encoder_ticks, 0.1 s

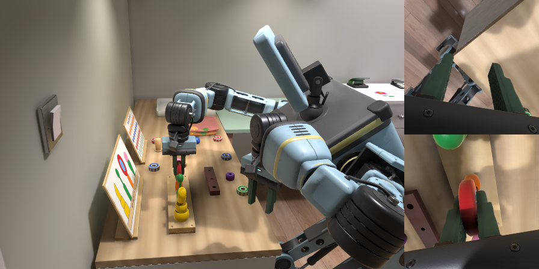R joints 138 22 -92 88 -79 93 -25, 555 -84 109, 0 0 -100, 100 1 0, 13. L joints 153 55 -88 133 -62 97 118, 358 212 173, 0 1 -100, 62 -79 0, 44. Torso joints 256. Base. Camera 589 878 647, -10 -92 -39, -99 10 2
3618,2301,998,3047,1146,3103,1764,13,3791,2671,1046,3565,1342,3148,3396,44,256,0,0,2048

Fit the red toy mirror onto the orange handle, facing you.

3615,2301,997,3047,1145,3100,1763,0,3791,2671,1045,3564,1341,3148,3395,44,256,0,0,2048
